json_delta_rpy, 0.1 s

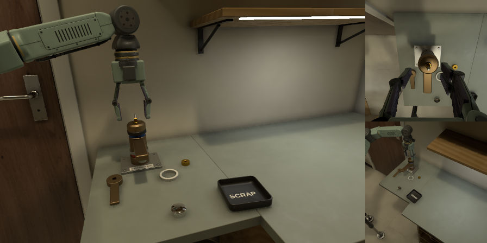R 712 -101 168, -1 1 -100, 24 -97 -1, 67. Camera 86 -233 339, 95 -1 -31, -3 -100 -4

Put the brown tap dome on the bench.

{"arm": {"position": {"x": 0.3, "y": 0.0, "z": -8.3}, "rotation": {"roll": -0.1, "pitch": -0.2, "yaw": 0.0}, "grip": 0.51}}
